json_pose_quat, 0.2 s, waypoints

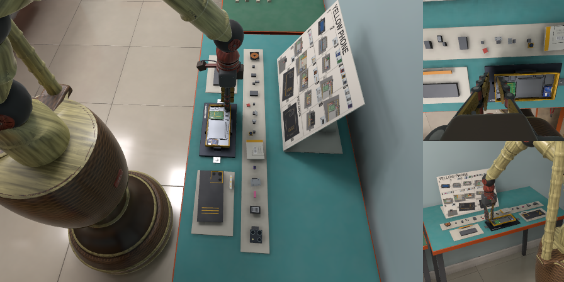R 521 314 49, 1 0 -100, 13 -99 0, 20. Base. Camera 612 -294 835, -13 49 -86, 98 19 -3
{"arm": {"position": [0.521, 0.314, 0.049], "rotation": [0.002, 0.998, 0.065, 0.003], "gripper": 0.020}, "base": [0.000, 0.000, 0.000]}

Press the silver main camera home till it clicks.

{"arm": {"position": [0.521, 0.314, 0.054], "rotation": [0.000, 0.998, 0.065, 0.001]}, "base": [0.001, 0.000, 0.000]}
